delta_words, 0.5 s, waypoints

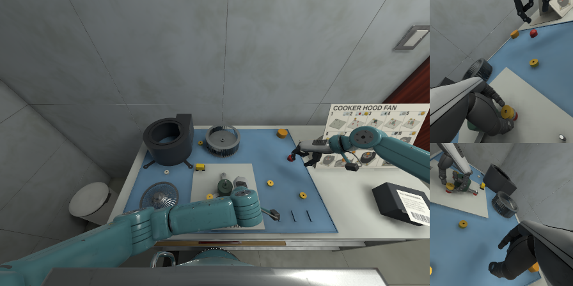R 358 501 340, 0 100 0, -78 0 63, 19, tips 15 23 124, 16 71 125, 6 43 74. L 97 560 215, 0 100 -1, -5 -1 -100, 18, tips 14 -23 124, 15 -70 126, 7 -44 74. Base. Head 0 49. Camera 1405, 0 75 66, 100 0 0

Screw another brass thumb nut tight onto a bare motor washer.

R down 1 close 1t499500500i500501500m500500500 L right 4 up 1 near 6 ccw 14 close 4t501499500i500507500m500500500 B500500500 E499501
